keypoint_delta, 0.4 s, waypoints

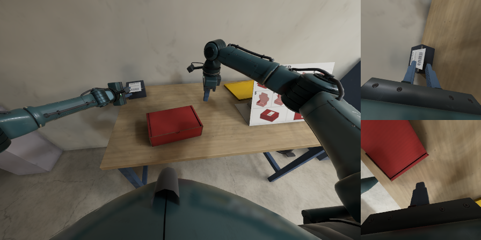R 123 344 477, -1 100 -1, 9 1 100, 0. L -295 381 597, 19 41 89, 8 90 -43, 25. Base. Head -5 46. Camera 497, 0 72 69, 100 0 0

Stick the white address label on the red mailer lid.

R500500500500500496501500504 L505556508492447531498439508 B500500500
